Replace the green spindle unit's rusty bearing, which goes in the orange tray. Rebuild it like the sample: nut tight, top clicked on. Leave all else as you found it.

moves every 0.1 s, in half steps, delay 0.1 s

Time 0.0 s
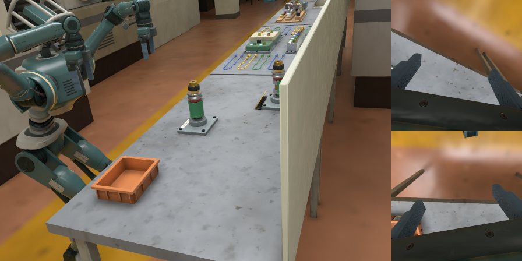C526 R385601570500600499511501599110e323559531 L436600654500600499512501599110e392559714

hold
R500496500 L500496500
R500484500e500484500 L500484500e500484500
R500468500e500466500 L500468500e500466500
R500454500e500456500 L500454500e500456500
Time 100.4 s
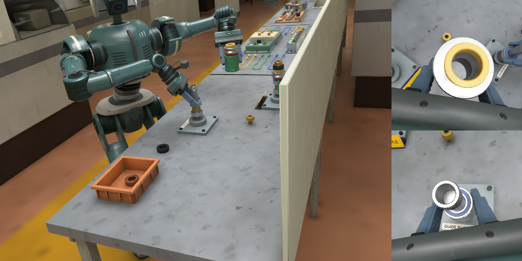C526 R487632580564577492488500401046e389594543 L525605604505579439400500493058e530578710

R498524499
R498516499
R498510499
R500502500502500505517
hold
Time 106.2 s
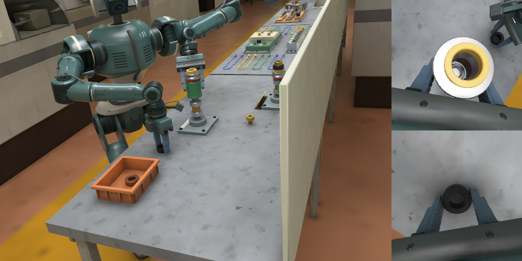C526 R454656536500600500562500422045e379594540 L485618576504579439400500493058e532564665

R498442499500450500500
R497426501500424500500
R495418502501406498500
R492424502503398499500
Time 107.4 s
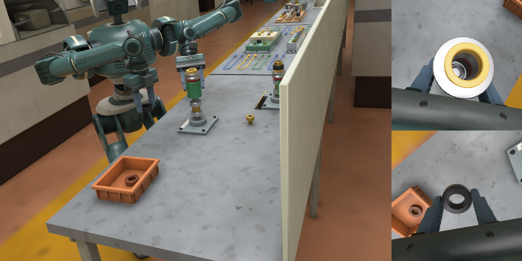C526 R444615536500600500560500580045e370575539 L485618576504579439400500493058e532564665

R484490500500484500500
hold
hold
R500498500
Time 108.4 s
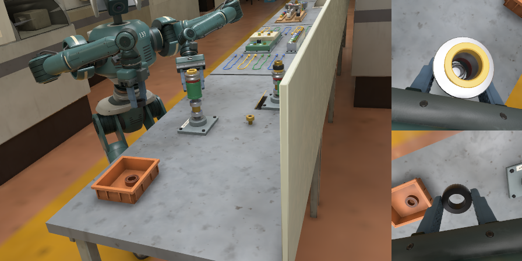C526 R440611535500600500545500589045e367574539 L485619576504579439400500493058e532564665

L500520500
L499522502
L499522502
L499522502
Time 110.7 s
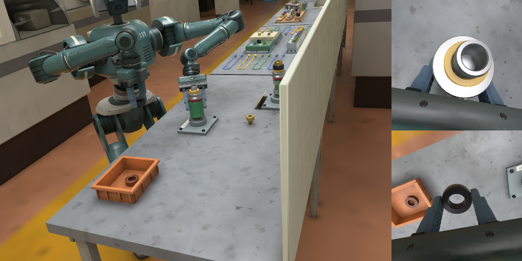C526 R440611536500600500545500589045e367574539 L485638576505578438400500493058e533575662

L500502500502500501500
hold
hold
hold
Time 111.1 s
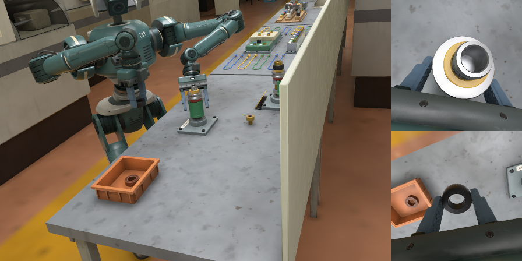C526 R440611536500600500545500589045e367574539 L485638576504579438400500493075e533575661

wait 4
L500498500
L500486500
L500468500
L499444502e496462511
L499424502
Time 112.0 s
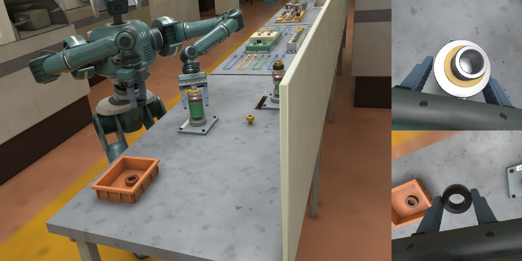C526 R440611536500600500545500589045e367574539 L485635576504579438400500493075e533573662

L500412500
R502498501 L503410499500500500483
R509494508500498500500 L510412499
R521490519 L525420496e494468527
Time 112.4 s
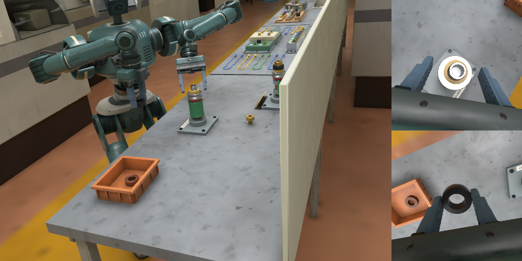C526 R440611536500600500545500589045e367574539 L485617576504579438400500493073e532564666

R542488540500494500500 L559456494
R559490559500488500500 L589500488
R574492572500482500500 L604534487
R578492574500480500500 L601550488
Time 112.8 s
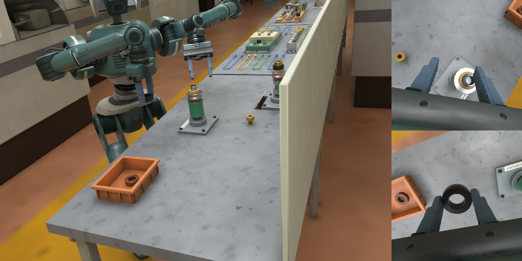C526 R448609543500600500541500591045e375572540 L496608574505578438400500493058e533563673

R578494574500478500500 L594558489
R578496577500478500500 L591562489
R580498578501478498500 L588568490e506528510
R577498576501480498500 L583570492e503524502
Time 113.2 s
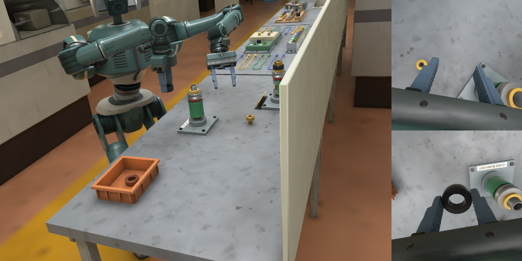C526 R465608559499600500526500597045e393571546 L517619572504579438400500493058e535571678

R574500572500482500500 L574574491
R570502567500486500500 L566574494
R552506550500490500500 L544562495
R531508531501494498500 L520546497
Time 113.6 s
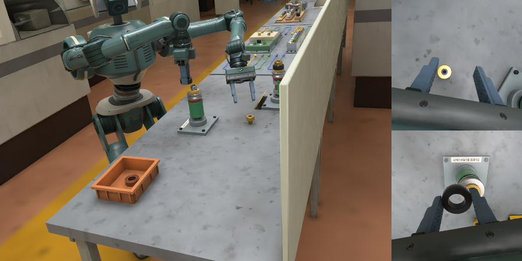C526 R481608575499600500513500599045e410570556 L533635570504579438400500493058e536577677

R513512514 L505530498
R502514504 L503518499
R500510500 L500510500
hold
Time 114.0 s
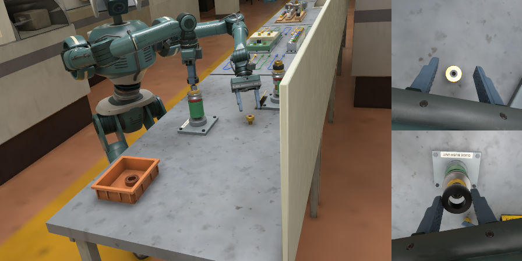C526 R485611579500600500510500599045e414571559 L536643569505578438400500493058e536581676

hold
hold
R500506500
R500512500
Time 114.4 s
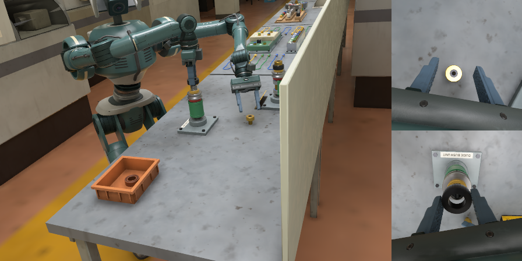C526 R485612579500600501510499599045e414571558 L536643569505578438400500493058e536581676

R500518500
R500520500
R500520500
R500518500497508501500 L500502500500500500493
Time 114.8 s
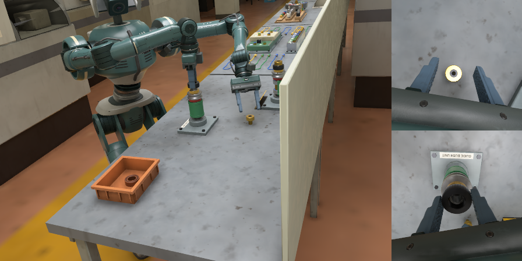C526 R485616579500600501510499599045e414573558 L536643569505578438400500493058e536581676

R501510498497544501500 L500510500
R501506498499584502500 L500520500502500501495
R501506498499604502500 L500530500
R501506498499610502500e497488501 L500536500
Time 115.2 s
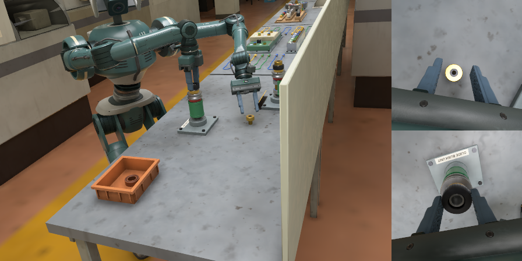C526 R485617579500600500549500587045e414573558 L536646569505579439400500493046e536581676

R501506498499612502500 L503530499
R501504498499610502500 L503520499500500500460
R501504498499608502500 L501510498500500500460
R501504498498608503500 L500504500500500500463
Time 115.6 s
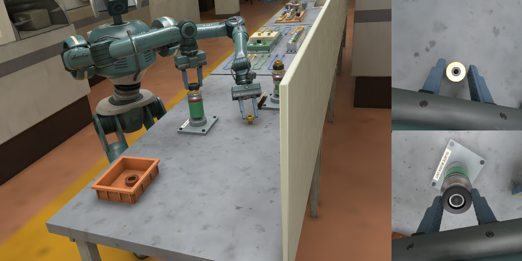C526 R485617579501600500597499526045e413571558 L536651569504579439400500493033e536584674

R501504498498610503500 L500500500
R503504499498612503500 L500498500
R503504499498612503500 L500488500
R503504499501610503500 L503470499
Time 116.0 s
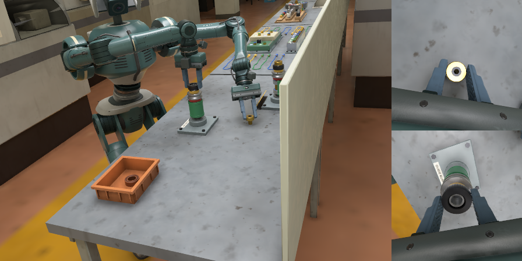C526 R485617579501600500586499449045e413569558 L536651569505579439400500493031e536584674

R503502499501610503500 L503444499e500476509
R503502499501610503500 L504420498e499466511
R503502499501610503500 L506404497e498464512
R503502499500610500500 L508400498e497468510
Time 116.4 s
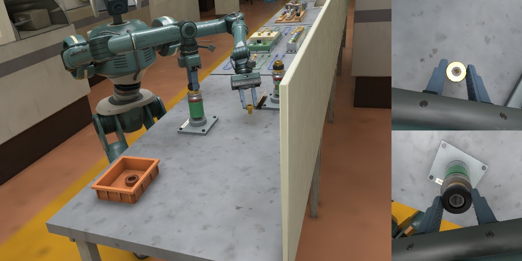C526 R485617579500600500524500403045e413567559 L537638569505579439400500493031e536579676

R503502499500612500500 L515396494e496470502
R503502499500612500500 L523396492e495468497
R503502499500610500500 L529406489e494470490
R503502499499610502500 L535418487
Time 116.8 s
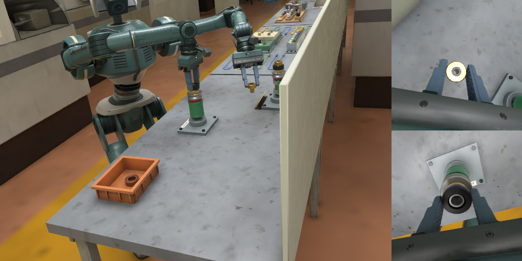C526 R485617579500600500447500415045e412565559 L540616568504579439400500493031e535573677

R503500499499610502500 L532446488
R503500499499610502500 L524472490
R503500499499610502500 L515488494
R503500499499610502500
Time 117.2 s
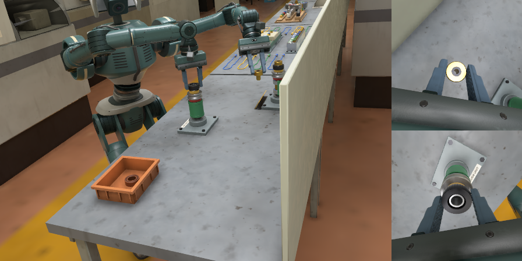C526 R485617579500600500402500479045e412562560 L546605566504579439400500493031e534569674

R503500499499610502500e502476513
R503500499499610502500
R504500500499610502500
R504498500501604503500
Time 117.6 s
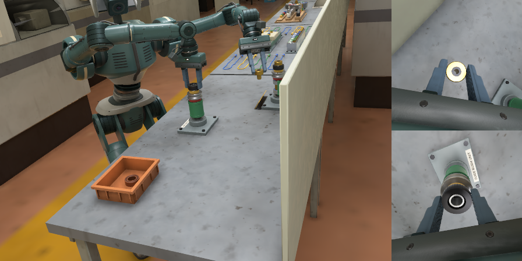C526 R485617579501600500417501555045e412558562 L546605566505579439400500493031e534569674

R504498500501566503500
R504498500502526501500
hold
hold
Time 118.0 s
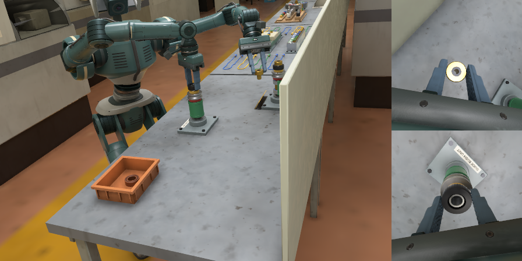C526 R485617579500600499444500583045e412555563 L546605566505579439400500493031e534569674

hold
hold
hold
L503502499
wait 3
R500500500500500500500
hold
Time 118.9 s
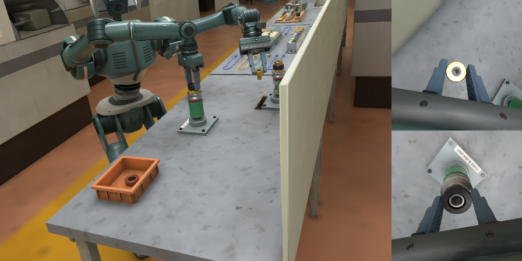C526 R485617579500600499444500583045e412555563 L546605566505579439400500493031e534569674

hold
hold
R502500501500500500510
R502500501502492501509
R500500500502454501500
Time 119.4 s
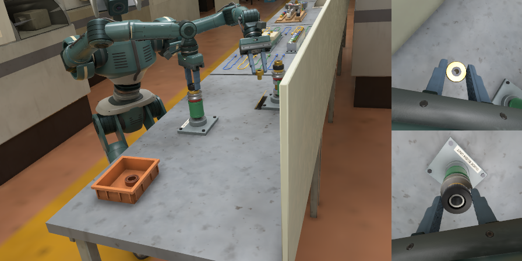C526 R485617579500600499444500583049e412555563 L546606566504579439400500493031e534569674

R500500500500414500500
R500500500501394498500
R500500500501390498500
R498500499501388498500
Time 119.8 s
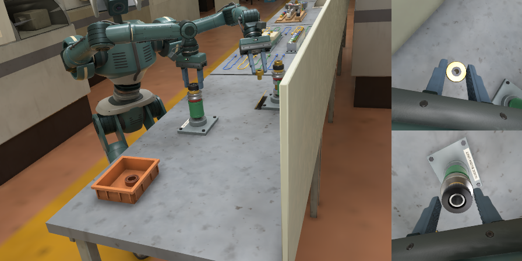C526 R485617579500600500410500544054e412558562 L546606566504579439400500493031e534569674

R498502499500390500500
R500502500500390500500
R500500500501390498500
R500500500501388498500
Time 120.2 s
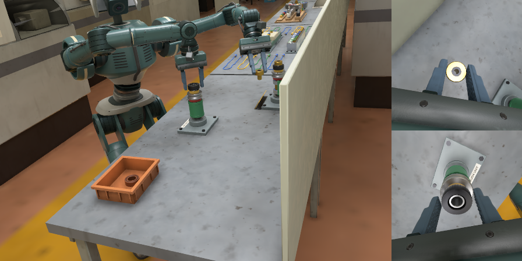C526 R485618579499600500406500465054e412562560 L546606566504579439400500493031e534569674

R500500500501390498500
R500500500500388500500
R500500500500390500500
R500500500501390498500
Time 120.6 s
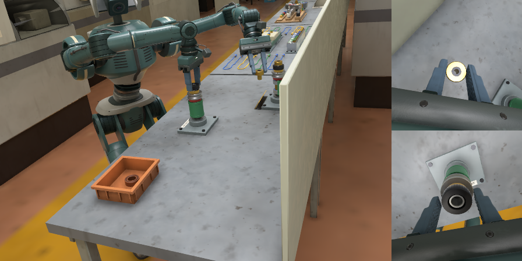C526 R485617579499600500462500407054e413565559 L546606566504579439400500493031e534569674

R498500499501390498500
R498502499501388498500
R500500500501388498500
R500500500500390500500
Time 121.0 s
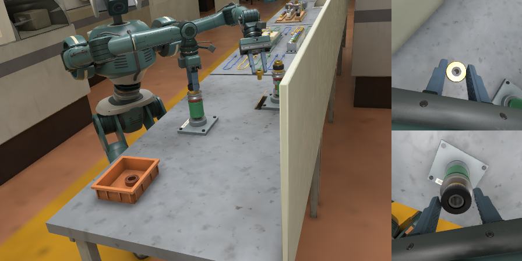C526 R485617579500600500542500409054e413568558 L546606566504579439400500493031e534569674

R500500500500390500500
R500500500501390498500
R500500500501390498500
R499500502503388499500
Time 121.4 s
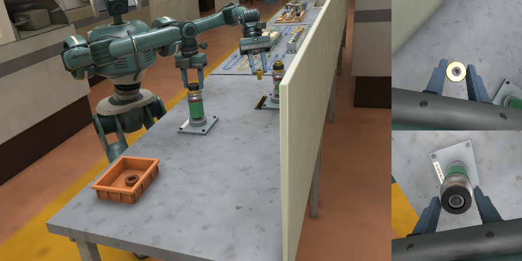C526 R485617579500600500595500468054e413570558 L546606566504579439400500493031e534569674

R499502502500390500500
R500502500500390500500
R500500500501390498500
R500500500501390498500
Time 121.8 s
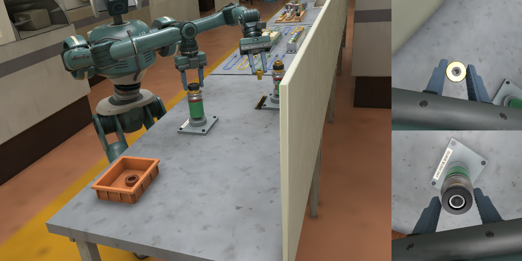C526 R485618579500600500588500547054e413572558 L546606566504579439400500493031e534569674

R498500499500388500500
R500500500500388500500
R500500500503398499460
R500500500501434498460
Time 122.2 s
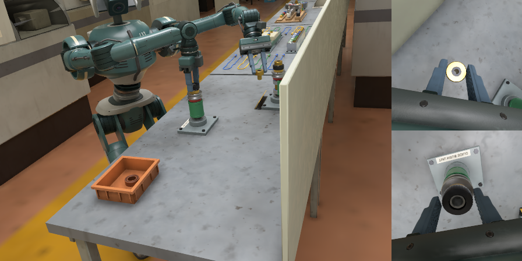C526 R485617579500600500526500597054e414574558 L546606566504579439400500493031e534569674

R500500500500484500460
R498500499499544502460
R500500500499588502490
R500500500499608502490
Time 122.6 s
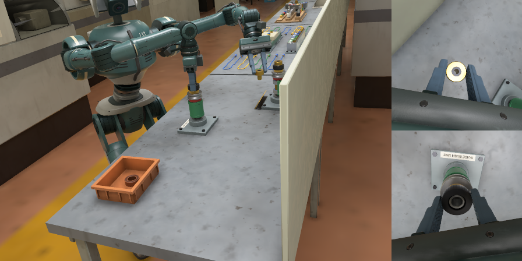C526 R485617579500600500511500599045e414574557 L546606566504579439400500493031e534569674

R500500500499612502490
R499500497499612502500
R499500497499612502500
R499498497498614503500
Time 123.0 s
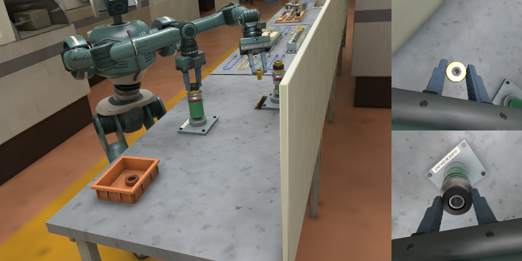C526 R485618579501600501579499561045e413573557 L546606566504579439400500493031e534569674

R499498497498612503500e502482505
R499498497498614503500
R499498497498612503500 L500498500
R498498499498614503500
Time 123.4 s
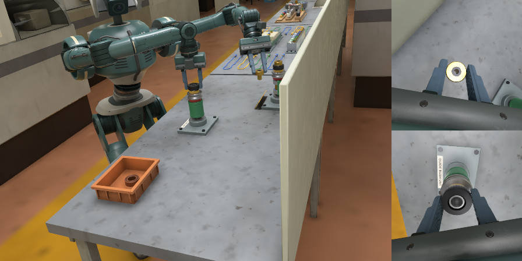C526 R485618579501600500599499483045e413571558 L546606566504579439400500493031e534569674

R498498499500614504500
R498498499500612504500
R498498499500614504500
R498498499501612503500
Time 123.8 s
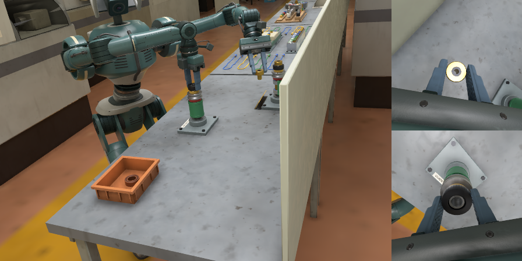C526 R485618579501600500554499416045e412568558 L546605566504579439400500493031e534569674

R500498500501612503500
R500498500501612503500
R500498500502614501500
R500498500500614500500
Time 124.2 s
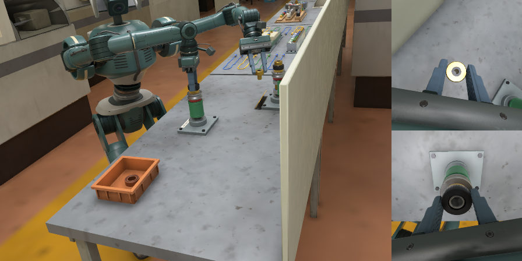C526 R485618579500600499475500403045e413566559 L546605566504579439400500493031e534569674

R500498500499614502500
R500498500501612503500
R500498500500612500500e501478507
R500498500499612502500
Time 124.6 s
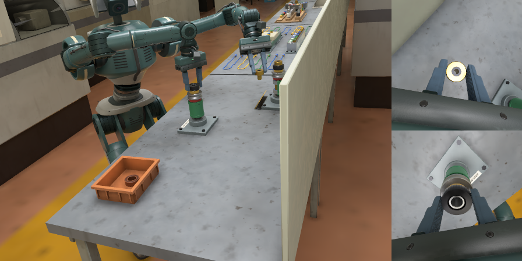C526 R485618579500600500411500454045e412564559 L546605566504579439400500493031e534569674

R500496500499614502500
R502496501499612502500
R502496501499612502500
R502496501499612502500
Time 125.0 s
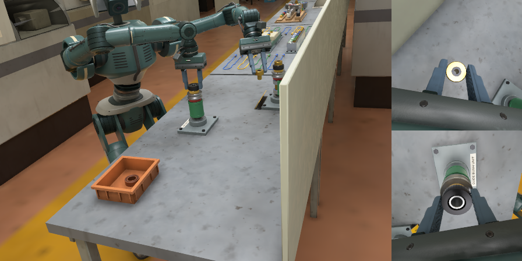C526 R485618579500600500406500534045e412559561 L546605566504579439400500493031e534569674

R502496501501604503500
R502496501501566503500
R502496501502526501500
hold
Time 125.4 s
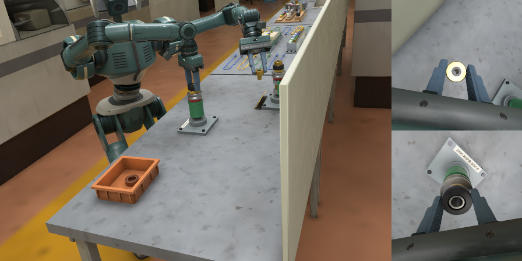C526 R484618579500600500449500586045e412556562 L546605566504579439400500493031e534569674

hold
R500500500500500500500
hold
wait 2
R502498501500498500510
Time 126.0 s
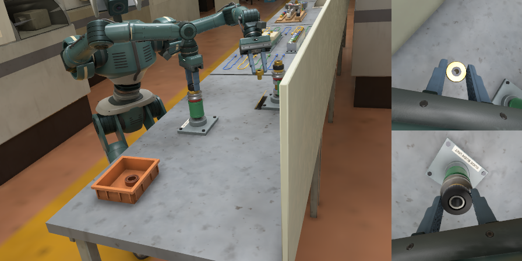C526 R484618579500600499452501587045e412556563 L546605566504579439400500493031e534569674

R502496501502490501509
R502498501502452501500
R500500500500412500500
R500500500500390500500
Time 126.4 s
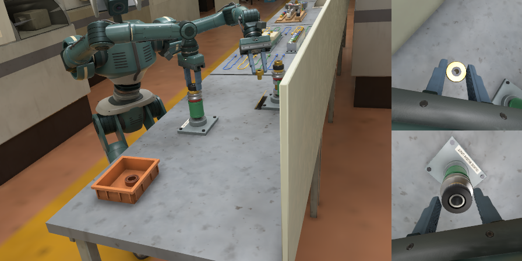C526 R485618579500600500432500573054e412557562 L546605566504579439400500493031e534569674

R498500499500388500500
R500502500501386498500
R498500499501388498500
R498500499501386498500
